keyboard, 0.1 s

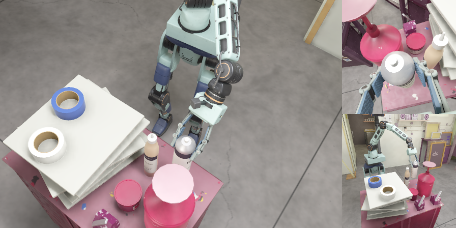R 115 987 518, -40 76 -51, -79 0 61, 65. Camera 1259, 6 84 55, 100 -7 0

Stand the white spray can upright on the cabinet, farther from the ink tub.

> d3 f21 w2 e1 x9
